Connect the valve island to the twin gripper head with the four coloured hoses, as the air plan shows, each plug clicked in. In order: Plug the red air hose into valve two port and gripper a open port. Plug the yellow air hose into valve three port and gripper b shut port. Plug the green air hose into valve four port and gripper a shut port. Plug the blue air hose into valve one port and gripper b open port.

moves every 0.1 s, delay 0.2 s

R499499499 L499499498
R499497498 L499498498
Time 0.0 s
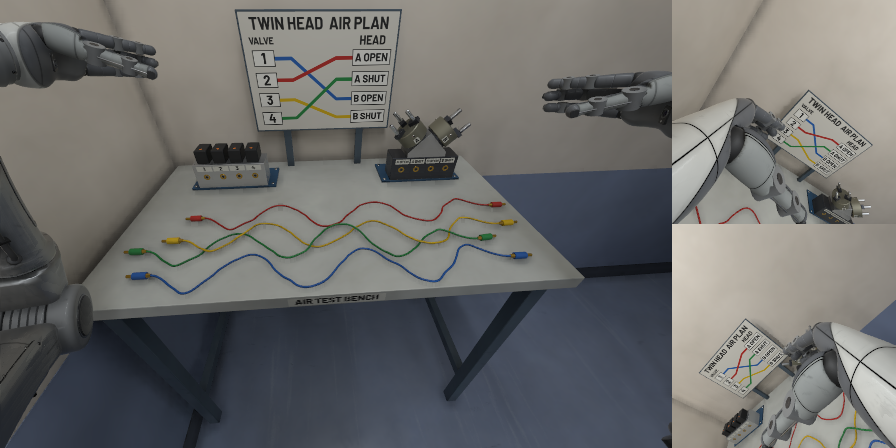C540 R583524350409515538539506592104t509490633i525612635m507613635r489613631e638593272 L428515366586527544546499411104t509510633i525388635m507387635r489387631e390588301

R499493498e500494501 L499493499e501495500
R499487498e499488501 L499487499e501489500
R499482498e499483501 L499482498e501484499
R499478498e500479501 L499479498e500480500
R499473499e501475502 L499474498e500476502
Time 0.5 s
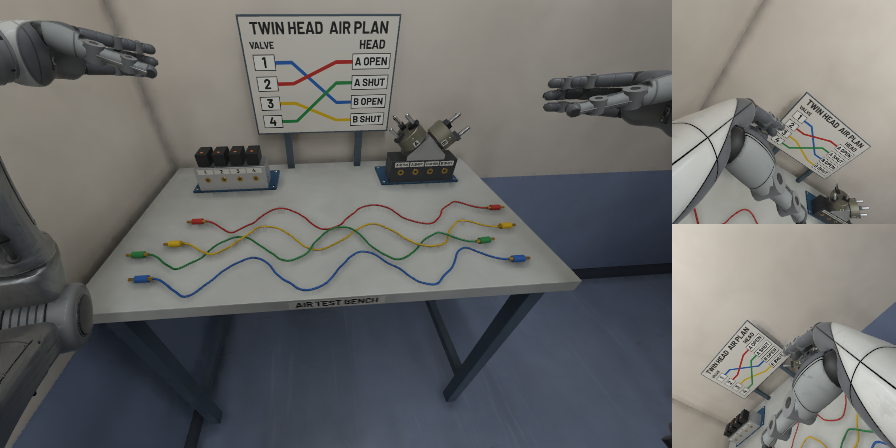C540 R583524350409515538539506592104t509490633i525612635m507613635r489613631e638593272 L428515366586527544546499411104t509510633i525388635m507387635r489387631e390588301

R499472499e501474503 L499473499e500475502
R499476499e500477501 L499476499e500478501
R499479498e500480500 L499479498e500480500
R499480498e499481500 L499481498e501482499
R499478498e499479501 L499478498e501480500
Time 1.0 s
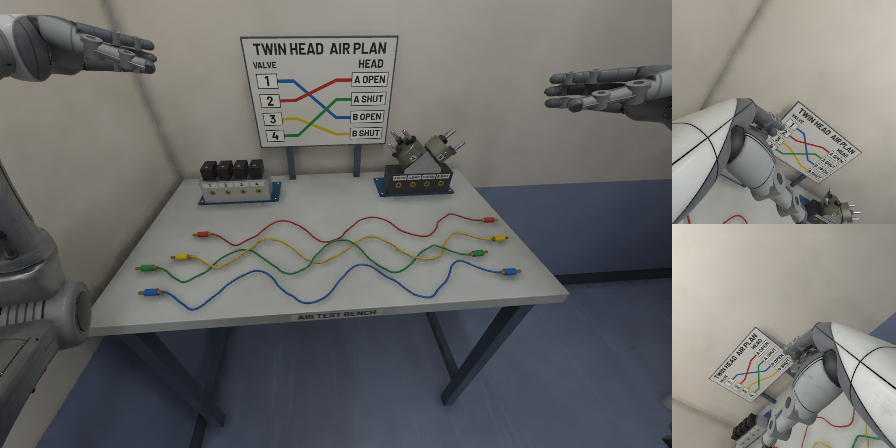C540 R583522350409515538539506592104t509490633i525612635m507613635r489613631e638592273 L428513366586527544546499411104t509510633i525388635m507387635r489387631e390588301

R499477499e500478501 L499477499e501479500
R499477499e500478501 L499478499e500479500
R499478498e500479501 L498479498e500480500
R499478498e500480501 L498479498e501481500
R499479498e499481501 L499479498e501481500
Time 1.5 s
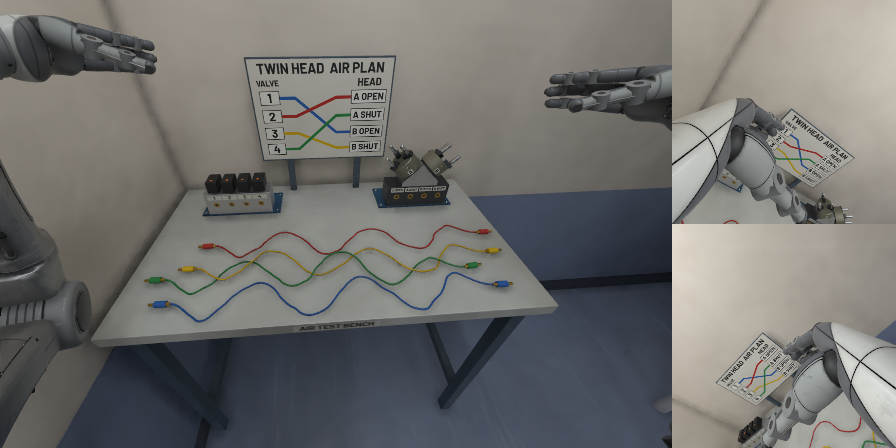C540 R583522350409515538539506592104t509490633i525612635m507613635r489613631e638591273 L428513366586527544546499411104t509510633i525388635m507387635r489387631e390587301

R499479499e499480501 L499479499e501480500
R499478499e500479501 L499478499e500480500
R499479498e500480501 L499480498e500481500
R499480498e499482501 L499481498e501482500
R499481498e499483500 L499482498e501483499
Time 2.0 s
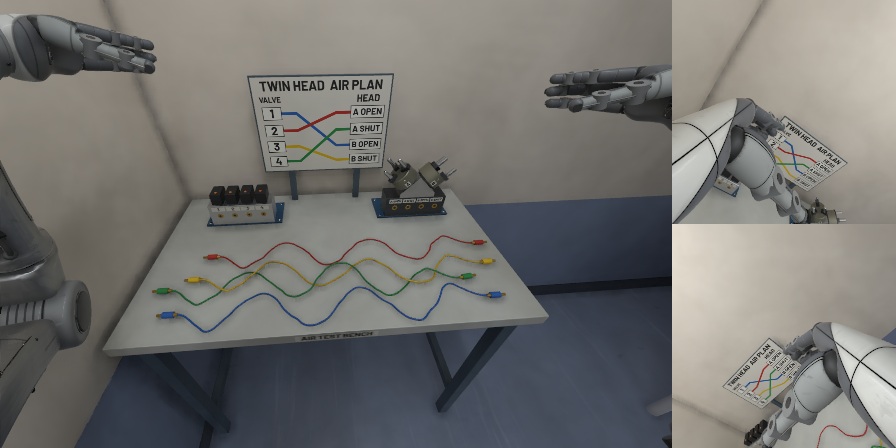C540 R583522350409515538539506592104t509490633i525612635m507613635r489613631e638591273 L428513366586527544546499411104t509510633i525388635m507387635r489387631e390586301

R499485498e498486499 L499485498e501486498
R499491498e498491499 L499491498e501492498
hold
R499498499
L499498499
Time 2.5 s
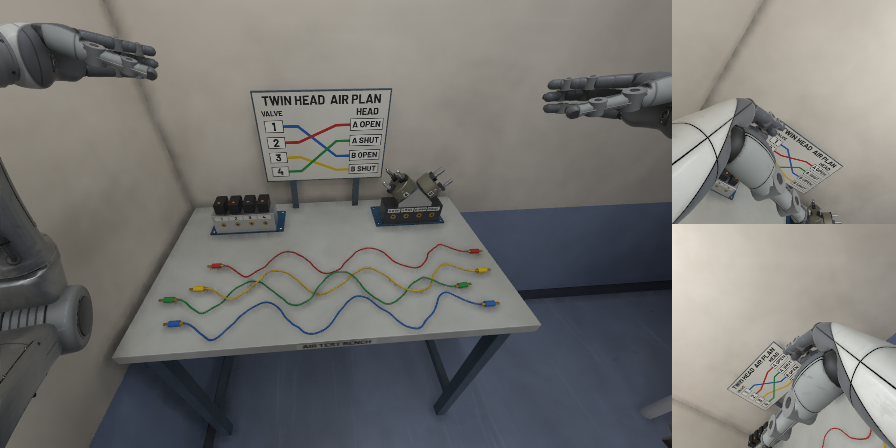C540 R583525350409515538539506592104t509490633i525612635m507613635r489613631e638593272 L428515366586527544546499411104t509510633i525388635m507387635r489387631e390588300

hold
hold
B500498500
B500488500
B500474500
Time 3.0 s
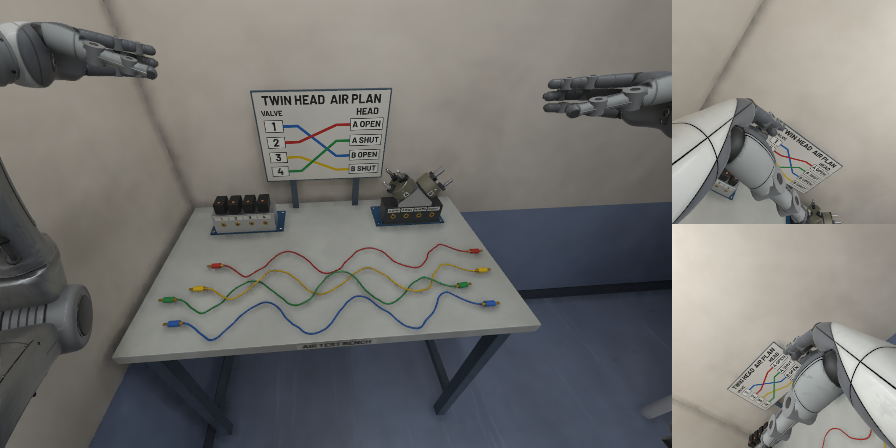C540 R583524350409515538539506592104t509490633i525612635m507613635r489613631e638593272 L428515366586527544546499411104t509510633i525388635m507387635r489387631e391588301

B501462500
B501457500
B500460500
B500471500
B500486500
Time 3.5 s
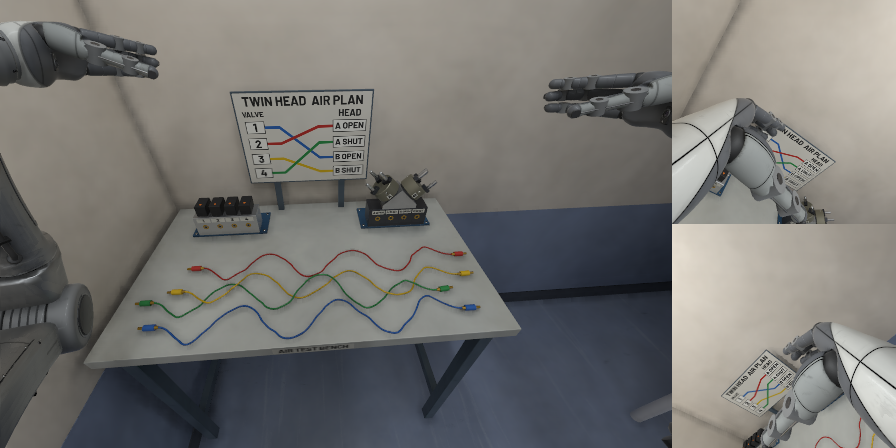C540 R583525350409515538539506592104t509490633i525612635m507613635r489613631e636593271 L428514366585527544546499411104t509510633i525388635m507387635r489387631e389588300

hold
hold
hold
hold
hold
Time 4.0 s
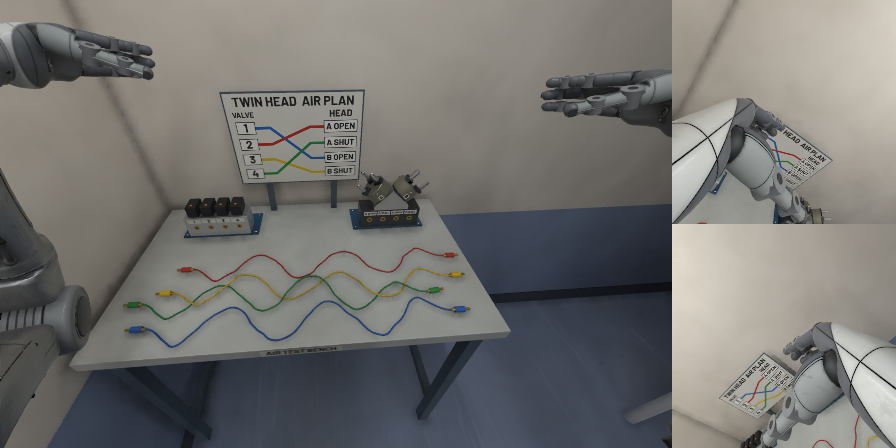C540 R583524350409516538539506592104t509490633i525612635m507613635r489613631e639592272 L428515366586526544546499411104t509510633i525388635m507387635r489387631e391588301

hold
hold
hold
R498499498 L498500498
Li498500500m499513501r500507501
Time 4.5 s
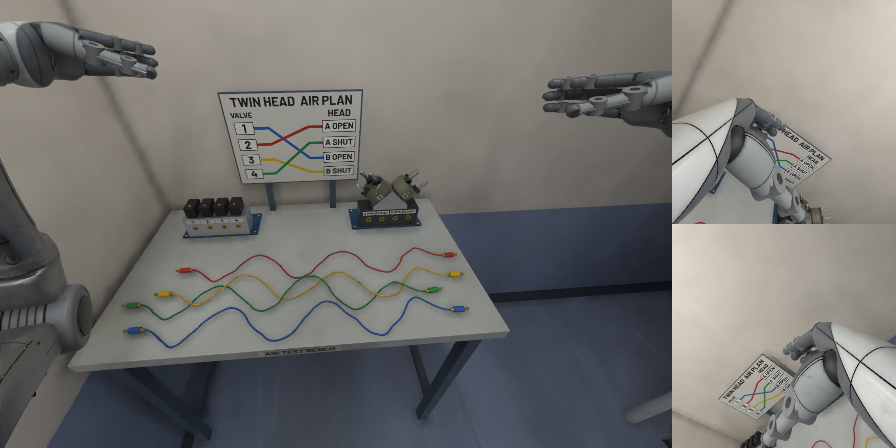C540 R583524350409515538539506592104t509490633i525612635m507613635r489613631e638593272 L427515366586527544546499411104t509510633i525388635m507387635r489387631e391588301

R501499499 Li495500500m498546486r499535497
Li493500500m499557464r499564471
Li494500500m501544452r500557450
Lm501518466r500527449
Lr501505475
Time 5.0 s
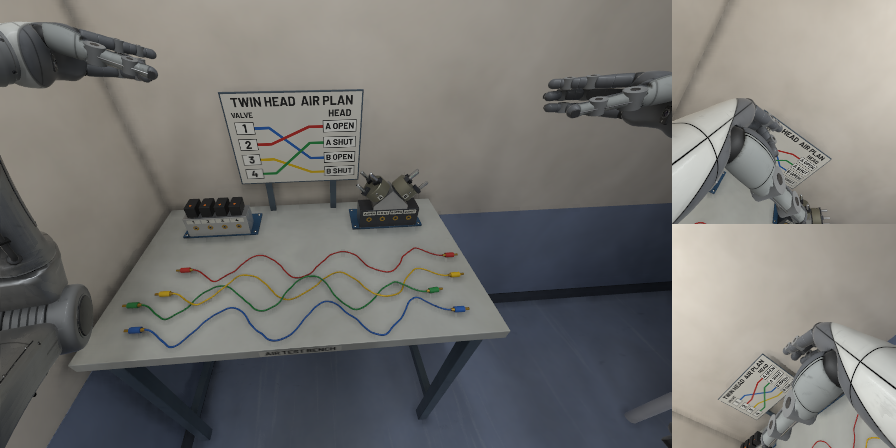C540 R583524350409515538539506592104t509490633i525612635m507613635r489613631e638593272 L428515366586527544546499411074t509510633i517388635m506451592r488456591e390588301

Lm501502493r502501491
Lm501500495r501500495
hold
hold
hold
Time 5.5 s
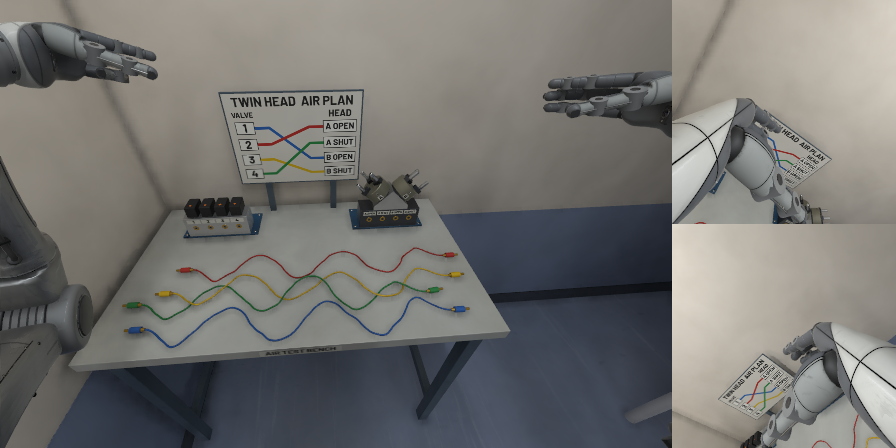C540 R583524350409515538539506592104t509490633i525612635m507613635r489613631e638593272 L428515366586527544546499411074t509510633i517388634m507453580r490457571e390588301

Ri499500500m500498500
Ri497500500m499479498r499489501
Ri494500500m498453484r499455493
Ri493500500m500443458r500438468
Rm501461455r501449444
Rm502485469r502478452
hold
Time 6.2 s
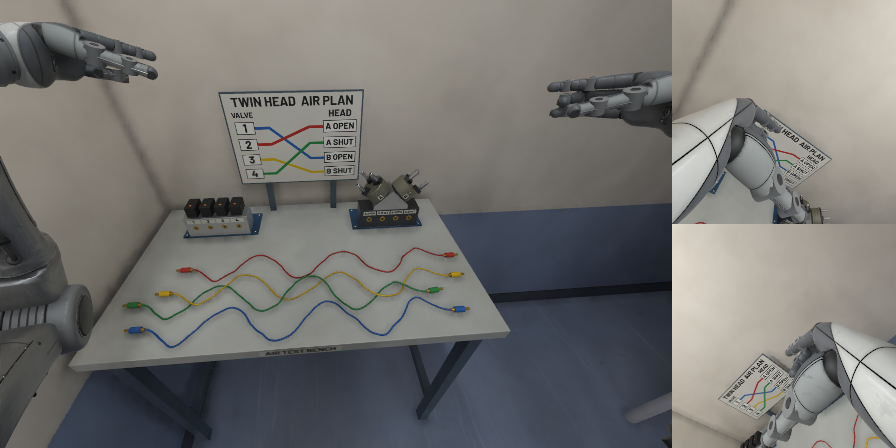C540 R583524350409515538539506592077t509490633i518612634m505554604r487554609e638593272 L428515366586527544546499411074t509510633i517388634m507453580r490457571e390588300

Rm500499493r500501492
hold
Rm500500497
hold
R499499498t500503500i499499500 Lt501497501i500505501
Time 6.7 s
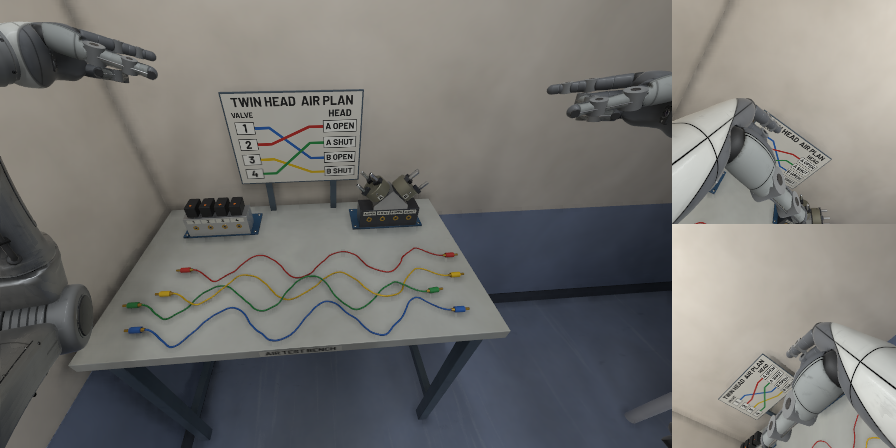C540 R583524350409515538539506592073t509490633i517611635m507547580r489544571e638593272 L428515366586527544546499411074t509510633i517388634m507453580r490457571e390588301

R497501498498498504500t501506501i500496501 L499501499502501501500t501494501i500509501
R495504498496495508500t502509500i500493500 L499505500504502502500t502491501i500511501
R493507499494492514500t502510500i500493499 L497510502507503503500t502490500i500510500
R492509500492489519500t502510500i500493499 L495514503510504504500t502491500i500510500
R492509500490487524500t502510500i500493499 L492520506513503507500t502491500i500510500
R493508500488486528500t502510500i500492500 L489525508516500509500t502491500i500510500
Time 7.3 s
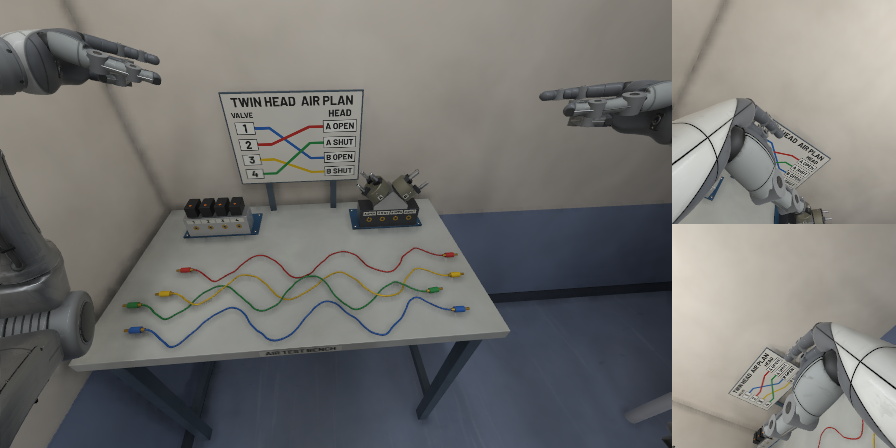C540 R581527350403499526525521594053t511503634i516599635m507547580r489544571e633600274 L427519367586527543542510410052t511497634i517404635m507453580r490457571e391594298

R495506503488486530500t502510500i500490500 L485528510516497510500t502490500i500510500
R497504505488487531500t502510500i500490500 L483531512515495511500t502490500i500511500
R500504507488488531500t502510500i500490500 L481533514513493513500t502491500i500511500
R503504509487489531500t502509500i500490500 L481533514510490514500t501492500i499511500
R505504512487491531500t501507500i500489500e463527509 L482532513508489515500t501493500i499505500
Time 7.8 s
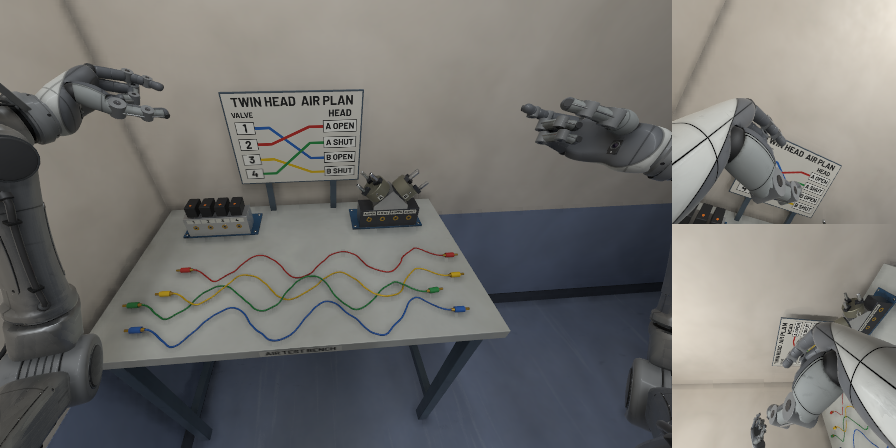C540 R580528352415448508482544588030t513519634i516584635m507547580r489544571e618616279 L419535375577531556541543420029t513482634i517422635m507453580r490457571e392611286

R507505515487491532500t501506500i500489500 L483532513506489515500t501492500i500505500
R508507518486492532500t501507501i500495500 L483533513504489516500i500501500
R509509520486493531500t500501501i500496500 L485534512502490517500t500494499i501510498m500500499r500500499
R510511521486494531500t500502500 L486534511500490518500t500501500i500501500m499500500r499500500
R511514524485494531500t500504499i500494499 L487533511499490518500t500498500i500499500
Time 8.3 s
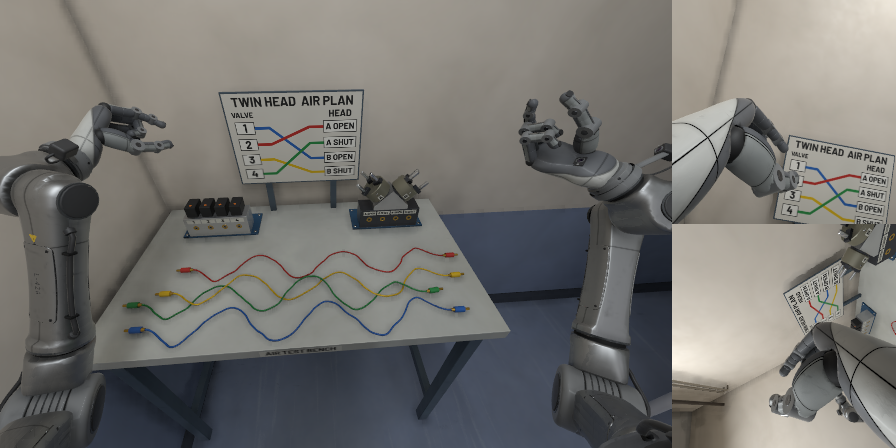C540 R585530360452414514445542572014t515529634i517572635m507547580r489544571e599629282 L410552383556543571540562432015t515472634i516429636m507453580r490457571e393619277

R511517526485495531500t500501500i499500500 L488533511498490518500t501493499i501505499m500501500
R510519526485496530500t500501500 L489534510497491518500t502480495i503519494m500500497r500499497
R509522527484496529500i500502500 L490535509495491519500t500500501i499498501m501500500r501500500
R508526528484497529500 L491533508494492520500t499506502m500500501
R507529527484498529500 L492532507493492520500i498488503
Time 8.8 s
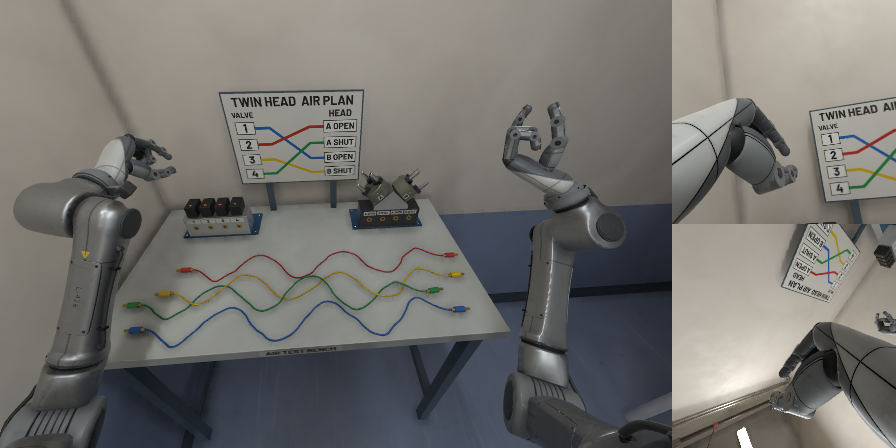C540 R594541377509409540418516555011t515531634i516570635m507547580r489544571e584636282 L402574390520561577526572436000t517460632i518442633m507453579r489456569e394623273

R505531527483499529500 L492533506491492519500r500500501
R503533526483500528500 L493533505490493519500
R502536525484501527500 L494533504490493520500
R500539524483501527500 L494532503489494519500
R497540522483502526500 L495531502487494519500
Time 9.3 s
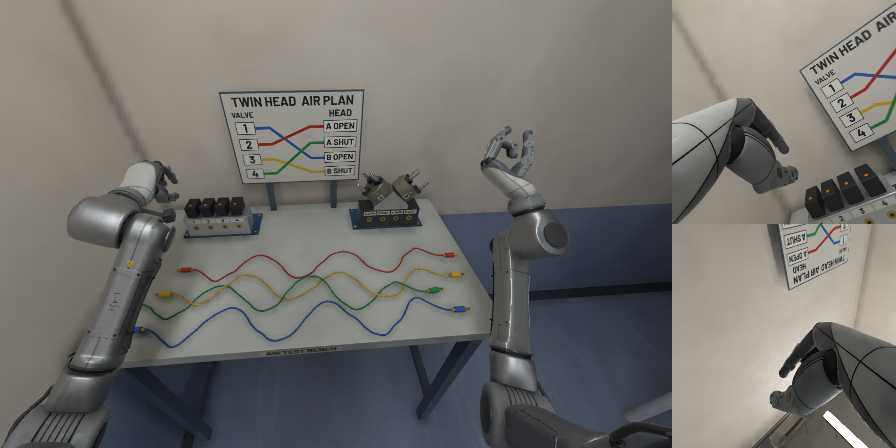C540 R599558392547437562416489552011t515531634i517569635m507547580r489544571e577640280 L397591394488573568510569428011t515468634i516430636m507453580r490457571e395625272

R496541518483504525500 L495530500486494519500
R495545515483505525500 L495530499486494519500
R493549512482507524500 L495530498485494518500
R489548510481508522500 L494530497485493517500
R487548506480510521500 L494530495484493516500
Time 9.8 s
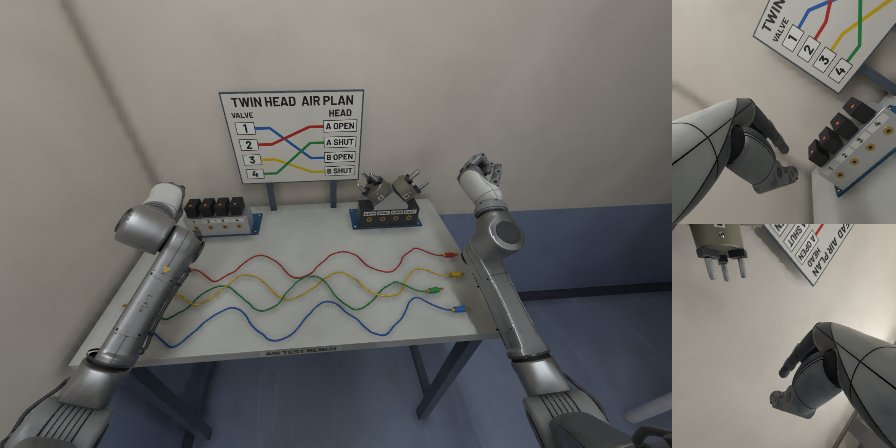C540 R598587405572493569434466566011t515531634i517570635m507547580r489544571e595633278 L391611394450575543496547412011t515469634i516430636m507453580r489457572e395623274

R486548501480512520500 L495530492483494516500
R486548496479514518500e468504517 L495529490482493515500
R486548492479516516500e464504518 L494530489482493514500
R488547487479518512500 L495532489484493511500
R489548483479519508500 L496533489487494509500
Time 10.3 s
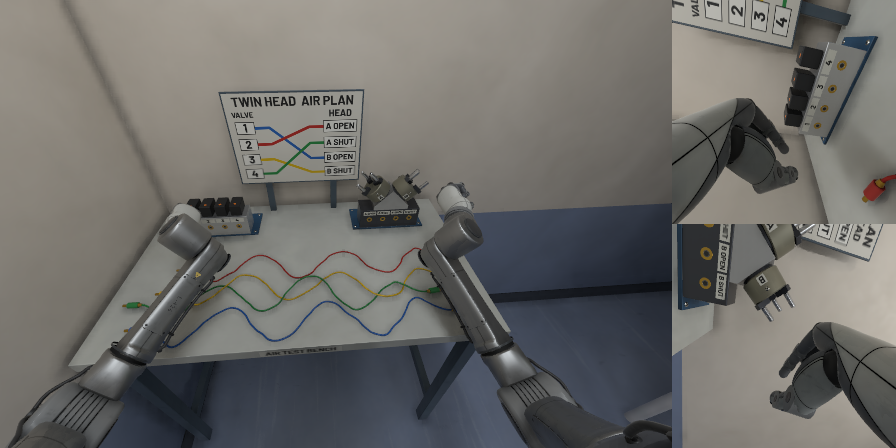C540 R592613405579538547461473588011t515531634i517570635m507547580r489544571e582636285 L388626389427567515498520402011t515469634i516430636m507453580r489457572e398622278

R492545484483516505500 L497530491490496506500
R497541486488512502500 L498526492494497503500
R500532490492508500500 L500518495497498501500
R501523494 L501512497
R500512497 L501506498
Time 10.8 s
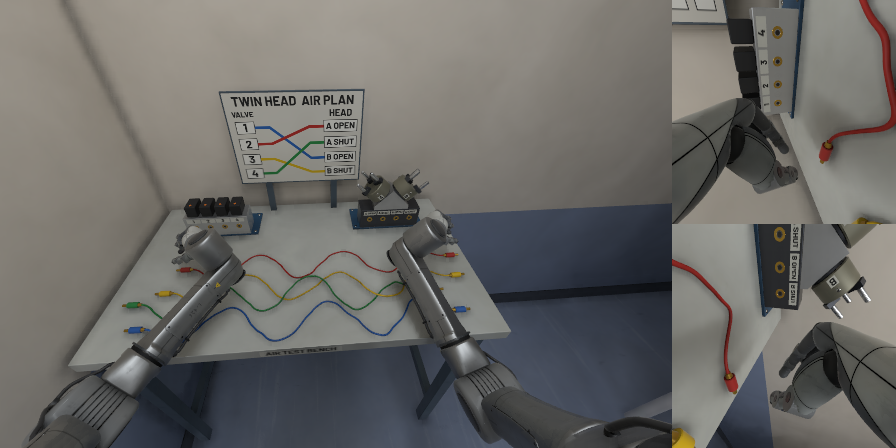C540 R588639396582557510489498599011t515531634i517570635m507547580r489544571e568638287 L386642384418557496505501400011t515469634i516430636m507453580r489457572e403624278

L500502498
hold
hold
hold
hold
R501498499
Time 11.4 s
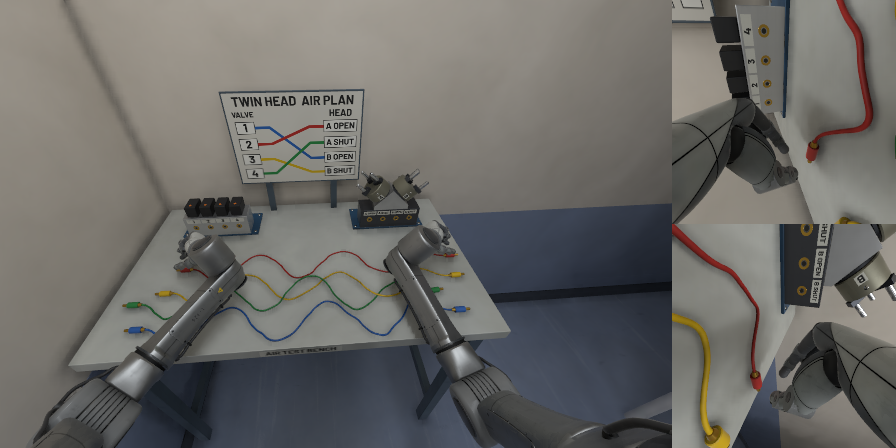C540 R588644395582557508491500600011t515531634i517570635m507547580r489544571e567638286 L386645383418558496505500400011t515469634i516430636m507453580r489457572e403624278

R501497498 L501498499
hold
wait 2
R503503500 L500503499500501501500
R506508501499500500500 L501509500
R506517501 L501517500
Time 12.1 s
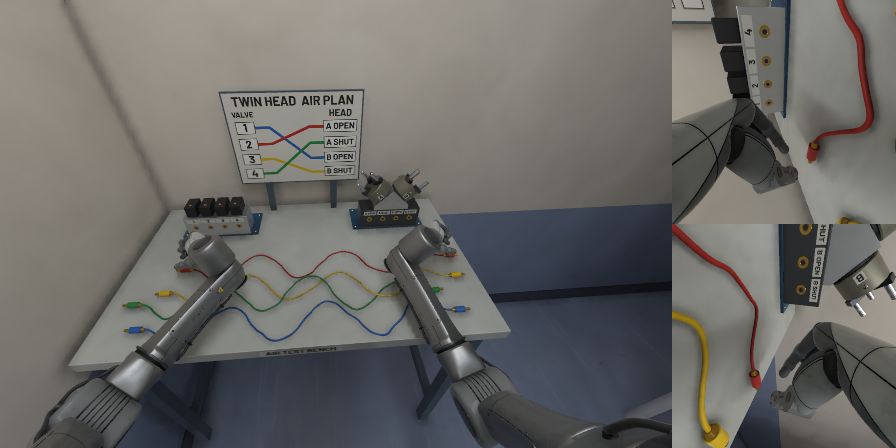C540 R588644395582557508491499600011t515531634i517570635m507547580r489544571e568638286 L386644383418557496505500400011t515469634i516430636m507453580r489457572e403624278

R504523501500499500500 L501521500
R502520500 L500518499
R501513499 L500512499500500500500
R500507498 L500506499e499497502
Le498497503
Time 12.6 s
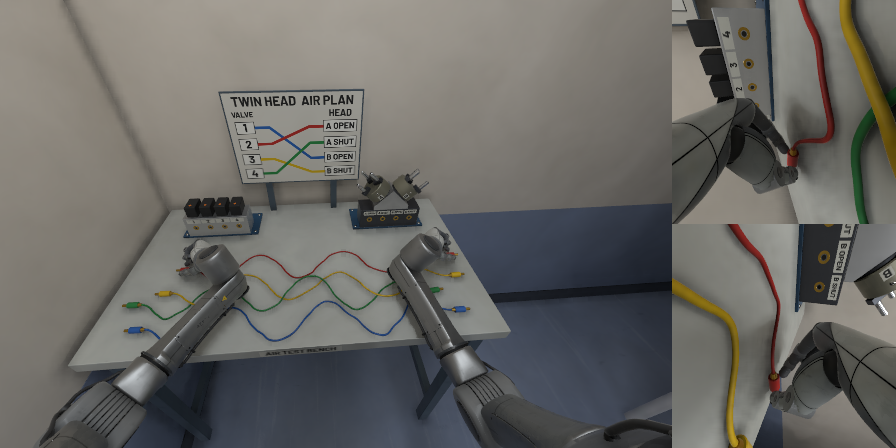C540 R591654396582557508490500600011t515531634i517570635m507547580r489544571e569639284 L386654384418557496505500400011t515469634i516430635m507453580r489457572e405626277

hold
hold
Rt500501500 Lt500497500i500502500
Rt501505500i501496500 Lt501494500i501505500
hold
Rt501505500 Lt501493500i501507500
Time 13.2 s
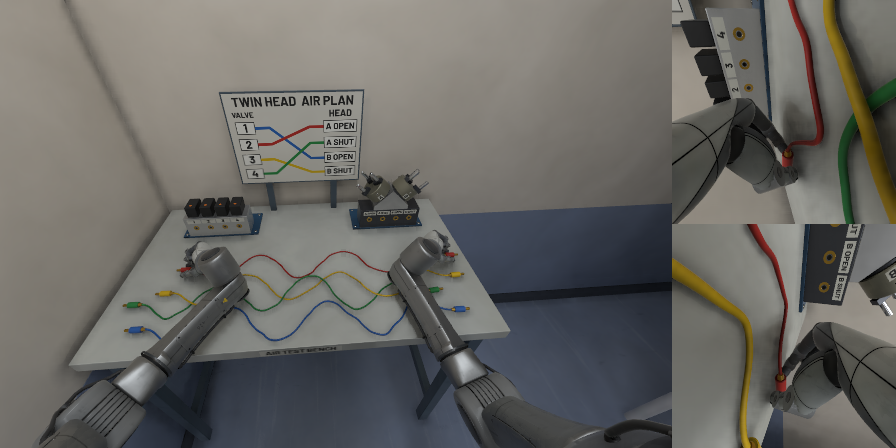C540 R591654396582557508490500599010t515532634i516570635m507547580r489544571e569639284 L386654384417556496504500400010t515468635i516431636m507453580r489457572e404625278

Rt501505500i501495500 Lt501493499i501507499
Rt501505500i501495500 Lt501492499i501508499
Rt501505500i501494500 Lt501495499i501504499
Rt501506500i501493500 Lt502482494i503516494m500500498r500500498
Rt501508497i501491497 Lt504469487i506528487m500500496r500500497
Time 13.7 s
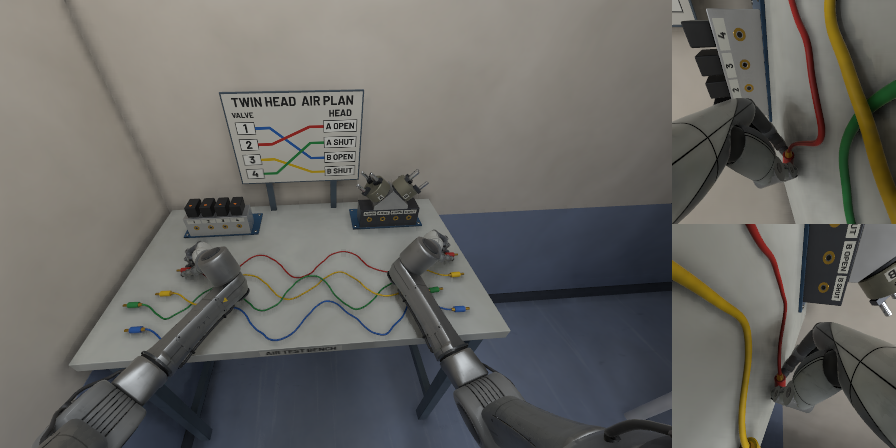C540 R591654397582556508490500599004t516537635i517567637m507547580r489544571e569639285 L386654384417556497504500400004t516465635i517436636m507453580r489457571e404625278

Rt502521491i503478491m500500497r500500498 Lt505461481i507536481r500500497
Rt504534484i506467484r500500497 Lt505462482m500500497r500500497
Rt505538482i507466483m500500496r500500497 Lt505462482m500500497r500500497
R499500500t505537482m500500497r500500497 L500500499t504463482m500500497r500500497
R498495500t505537482i507466482m500500497r500500497 L500494500499501500500t505463482m500500497r500500497
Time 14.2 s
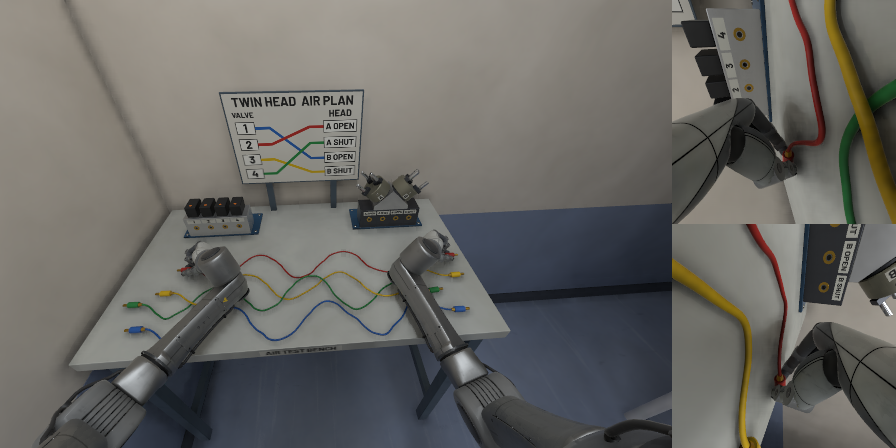C540 R591654396582556508490500599001t516538634i517563635m507547577r489544568e569639285 L386654384417556497504500400001t516463635i517438635m507453575r490457567e404625278

R494488500499499500500t505536482m500500497r500500497 L501487501498502499500t504463482m500500497r500499497
R485482500499493499500t504533485i506469485m500500497r500501497 L502480503493507498500t504466485i506532484m500500497r500499497
R476481500498487497500t503526490i505476490m500500497r500501497 L504480504486512496500t503474490i504525489m500500497r500499497
R470483501496480495500t502519493i503482493m500500497r500501497 L505483505481517496500t502480493i503519492m500500497
R467487503495476494500t502519493m500500497r500501497e514498498 L505486507479520497500t503476491i504523490m500499497r500499498
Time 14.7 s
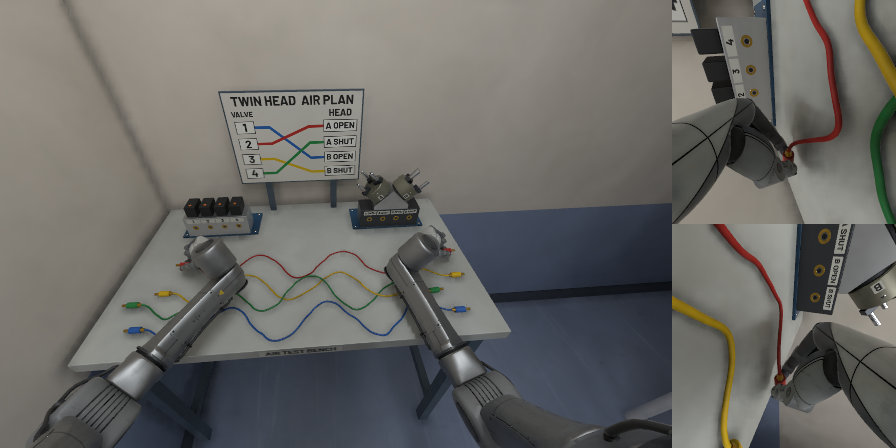C540 R584648397582555516480503598001t517538634i517564636m507548572r489545563e568639284 L387648386419558498494488401001t516462635i518437636m507453570r489456562e402623279

R466490503495474494500t502524491i504479491m500500497 L505489508478522499500t503473489i504526488r499498499
R467492503494473494500t503527489i505475489m500501497r500501499 L506491508479523501500t504469487i506530486
R468494503494472494500t503530487i505471487 L506493507482525503500t504466485i506533484
R468494503494472494500t504533485i506469485 L506493506486527505500t505463482i507536481
R468495503494472494500t504536482i507466482 L505495506492529505500t505463482
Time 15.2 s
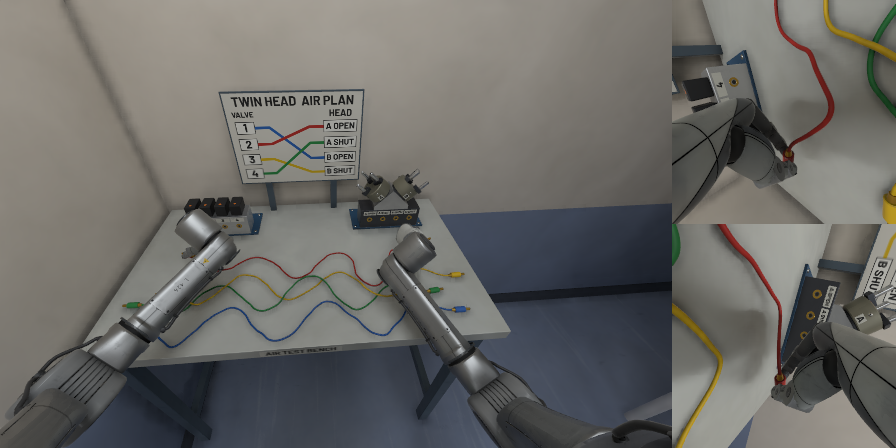C540 R565643401573549549437517576002t517538634i517564635m507549568r489546560e578638283 L391643391419558510456452424002t516462635i517437636m507452568r489453560e396612286

R469496504494472494500t504536482 L504496506497530504500t505463482
R469496505494472494500t504536483 L503498505502531502500t504463482
R469497506494472494500t504535483 L502499505505532499500t504464482
R468498507494472495500t504535483 L501499506506531496500t504464482
R469499508494473495500t504536482 L500500507506530494500t504464483
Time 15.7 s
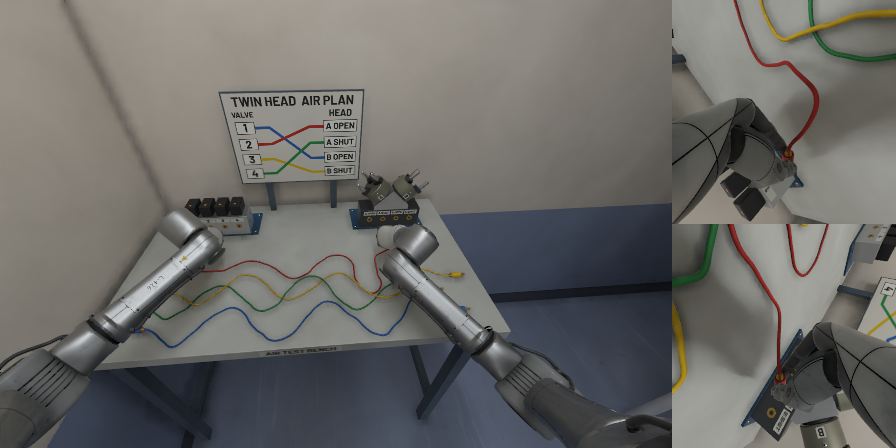C540 R547641405546547575412534533001t517539634i517564635m507549567r489546560e590629291 L394641396433553552426445461002t516462634i517437636m507452567r489453560e383608281

R472500510494477496500t504536482 L499502508506527493500t504464483
R477502510495482497500t504536483 L499503508506522492500t504464483
R483503510497488498500t504535483 L499503509504514494500t504464483
R490504508t504535483 L499503509502507496500t504464483
R496502505499498501500t504535483 L501502505t504467485i507533483
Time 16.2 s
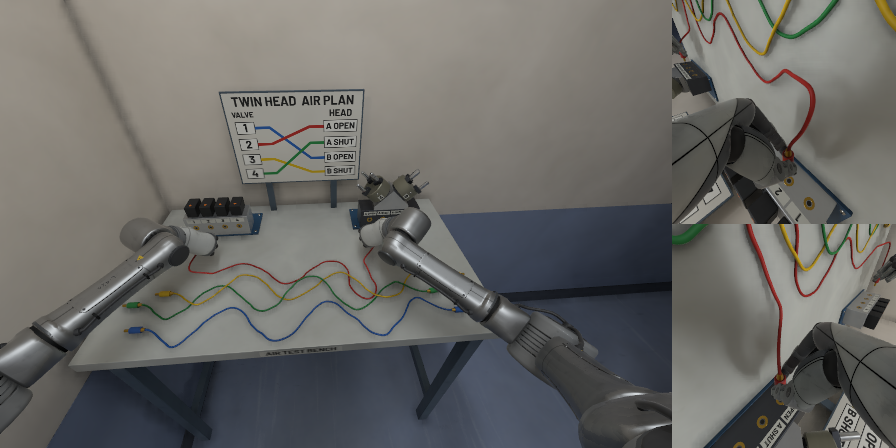C540 R532643411520551583410543496001t517539634i517564635m507549567r489546560e595617303 L396643402468552579411456492002t516462634i517437636m507452567r489453560e374601277

Rt504533485i506468485 Lt503470487i506530486
Rt502525490i504476490r500501499 Lt502478492i504522491m500499499r500499499
Rt501517494i503483494m500501499 Lt501482494i503518493
Rt501517494 Lt501482494
Rt501517494 Lt502482494m500500501r500501501
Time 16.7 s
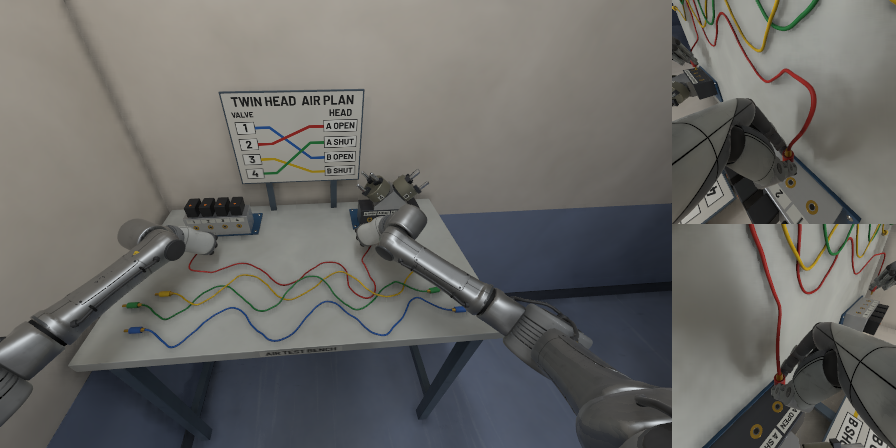C540 R530643412519552583409542494002t517539634i519565636m507549567r489547559e594616304 L396644404470552580410458494003t516463635i517437636m507451567r488453559e374600278

Rt502517494m500499501 Lt502481494
Rt502518494 L500499499t502481494
Rt502518494r500499501 Lt502481494
Rt502518494 Lt502481493
R500499501t502518494i502483494 L500499501t502481493
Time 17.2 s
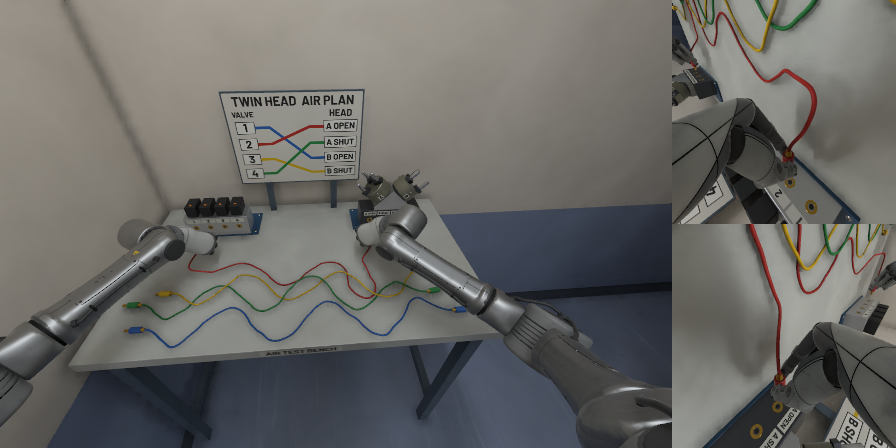C540 R530644412519552583409542494002t516538634i518564636m507548567r489547560e594616304 L396644404470552580410458494003t516463635i517437636m507451567r489454560e374600278

R501501507501500499500 L499500507t502481493
R501502513 L498501514500501500500t502481494
R501502518 L497502518t502481494
R500500518t503519493i503482493 L498501518t502478492i504521491
R500499513t503523491i504478491 L499500513t503474490i505525489
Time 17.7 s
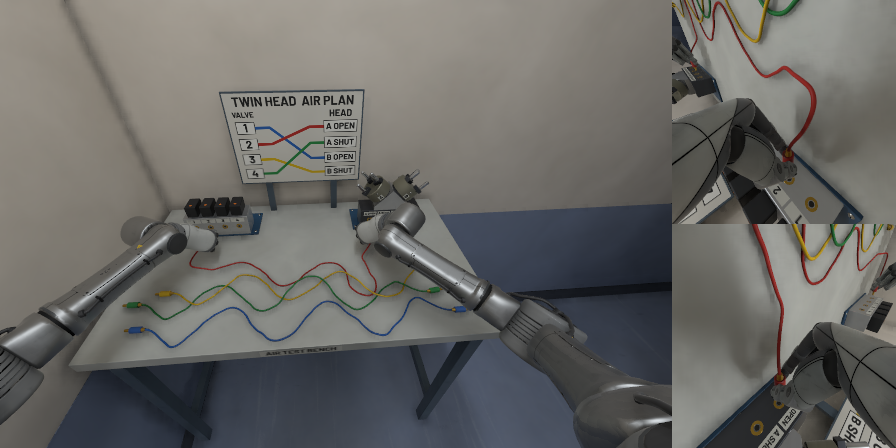C540 R531645418519551584410543494002t517538634i517565636m507548567r489546560e591614308 L395645410471552581410458495003t516463635i517437636m507451567r489454560e377598283

R500498507t503523491 L500498508t503470488i505528487
R500498504t502518494i502483494 L501498504501500500500t502476491i504522491
R500498503t502517494 L500498503t502481494i503517494
R499499504t503517494 L500499503t502481494
R499499504t503518494 L500499504t502481494i503518493
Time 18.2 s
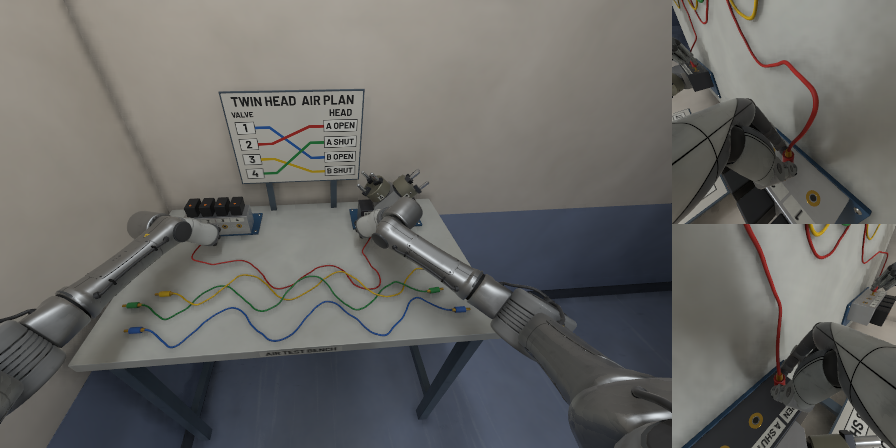C540 R531645423519551584410543494002t517538634i518565636m507548568r489546560e589612311 L394645415471551581409458495003t516463635i517437636m507451568r489454560e381597288

R500499503 L500499504t501482494
R500499503t503519493i502482493 L501498503t502479492i504522491
Rt503523491i503478491 Lt503475490i505525489
Rt504526489i505474489 Lt503471488i505528487
Rt504529487i505471487 Lt503468486i506531484
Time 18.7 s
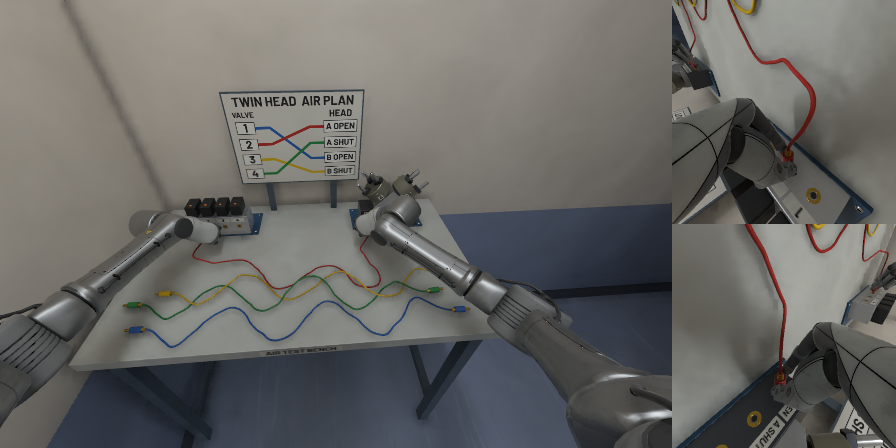C540 R530645425519552584410543494001t517539634i517564636m507548568r489546560e588612313 L394645417471552581410458495002t516463634i517437636m507451568r489454560e383596290

Rt505532485i507468484 Lt504465484i507534482
R501499502t505535483i507465482 L501499502t504463483i506536481
R501499504t505535483 L500499504t504463483
R501499506t505535483 L500498507t505463482i507535481
R501499508t505535483 L500499507t505464483
